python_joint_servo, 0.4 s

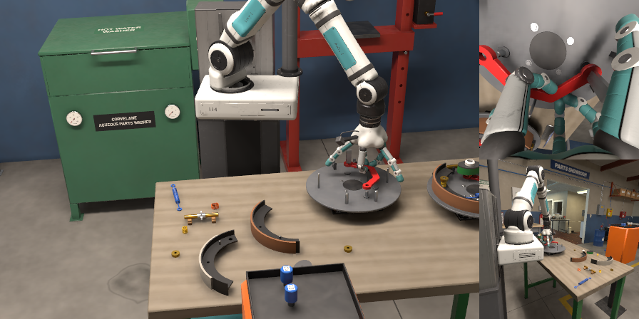R joints -58 32 108 1 39 -99, 333 433 79, 0 1 -100, -91 40 1, 15, tips 0 -18 132, 108 -35 132, 7 12 132, -8 12 132, -110 -36 130. Torso joints 722. Base. Camera 1966 267 1006, -87 -11 -48, -11 99 -4
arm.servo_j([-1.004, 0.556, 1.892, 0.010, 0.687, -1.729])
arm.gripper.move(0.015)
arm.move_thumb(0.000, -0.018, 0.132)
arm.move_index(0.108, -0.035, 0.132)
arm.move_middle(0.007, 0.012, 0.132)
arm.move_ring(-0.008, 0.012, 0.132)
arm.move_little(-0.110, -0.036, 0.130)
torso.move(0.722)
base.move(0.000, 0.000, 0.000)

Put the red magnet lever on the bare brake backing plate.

arm.servo_j([-1.010, 0.562, 1.897, 0.010, 0.679, -1.732])
arm.gripper.move(0.001)
arm.move_thumb(0.000, -0.008, 0.125)
arm.move_index(0.109, -0.035, 0.132)
arm.move_middle(0.007, 0.001, 0.125)
arm.move_ring(-0.009, 0.004, 0.127)
